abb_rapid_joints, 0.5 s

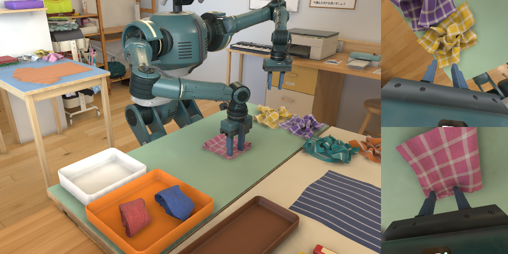R joints 79 39 -94 97 -100 80 -114, 465 -164 17, 0 1 -100, 11 99 1, 44. L joints 120 56 -125 123 100 -74 14, 376 236 129, -1 -1 -100, -71 -70 1, 35. Torso joints 297. Base. Camera 1028 -982 565, -62 66 -42, 73 69 -1
T_ROB_R: MoveAbsJ [78.6,39.1,-94.0,97.0,-100.0,79.8,-114.5], vmax, fine, tool0;
T_ROB_R: g_MoveTo 43.8;
T_ROB_L: MoveAbsJ [120.4,56.3,-124.6,122.6,100.0,-74.0,14.2], vmax, fine, tool0;
T_ROB_L: g_MoveTo 35.2;
Set_torso [296.9];
Set_base [0.0,0.0,0.0];

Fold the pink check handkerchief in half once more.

T_ROB_R: MoveAbsJ [78.4,39.5,-94.1,97.2,-100.2,79.6,-114.8], vmax, fine, tool0;
T_ROB_R: g_MoveTo 51.3;
T_ROB_L: MoveAbsJ [120.4,56.2,-124.6,122.6,100.0,-74.1,14.2], vmax, fine, tool0;
Set_base [-0.2,0.0,0.0];
